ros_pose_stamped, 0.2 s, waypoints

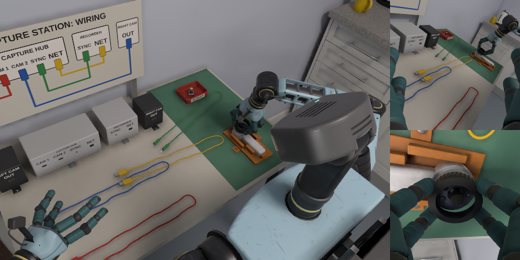R 448 -303 68, 22 -2 -98, 96 21 21, 39, tips 19 -27 130, 19 28 131, -19 28 131, -19 -28 131. L 372 333 246, 51 -86 -7, -78 -49 39, 112, tips 19 66 131, 19 -66 131, -19 -66 131, -19 66 131. Base. Camera -46 394 897, 50 -47 -73, -61 -79 8
right_pose: {position: {x: 0.4484, y: -0.3027, z: 0.0681}, orientation: {x: 0.627, y: 0.771, z: 0.062, w: 0.092}}
right_gripper: {position: 0.0389}
right_thumb: {thumb_x: 0.0190, thumb_y: -0.0270, thumb_z: 0.1299}
right_index: {index_x: 0.0186, index_y: 0.0281, index_z: 0.1306}
right_middle: {middle_x: -0.0186, middle_y: 0.0283, middle_z: 0.1306}
right_ring: {ring_x: -0.0186, ring_y: -0.0276, ring_z: 0.1305}
left_pose: {position: {x: 0.3722, y: 0.3326, z: 0.2458}, orientation: {x: 0.695, y: -0.230, z: 0.513, w: 0.448}}
left_gripper: {position: 0.1117}
left_thumb: {thumb_x: 0.0186, thumb_y: 0.0661, thumb_z: 0.1310}
left_index: {index_x: 0.0186, index_y: -0.0661, index_z: 0.1310}
left_middle: {middle_x: -0.0186, middle_y: -0.0661, middle_z: 0.1310}
left_ring: {ring_x: -0.0186, ring_y: 0.0662, ring_z: 0.1310}
base: {forward: 0.0000, left: 0.0000, turn_left: 0.000}

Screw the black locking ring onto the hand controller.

right_pose: {position: {x: 0.4511, y: -0.3029, z: 0.0666}, orientation: {x: 0.629, y: 0.773, z: 0.048, w: 0.073}}
right_gripper: {position: 0.0243}
right_thumb: {thumb_x: 0.0178, thumb_y: -0.0007, thumb_z: 0.1198}
right_index: {index_x: 0.0196, index_y: -0.0147, index_z: 0.1077}
right_middle: {middle_x: -0.0176, middle_y: -0.0148, middle_z: 0.1076}
right_ring: {ring_x: -0.0176, ring_y: 0.0145, ring_z: 0.1085}
left_pose: {position: {x: 0.3725, y: 0.3327, z: 0.2457}, orientation: {x: 0.694, y: -0.230, z: 0.514, w: 0.448}}
base: {forward: 0.0002, left: 0.0001, turn_left: 0.000}
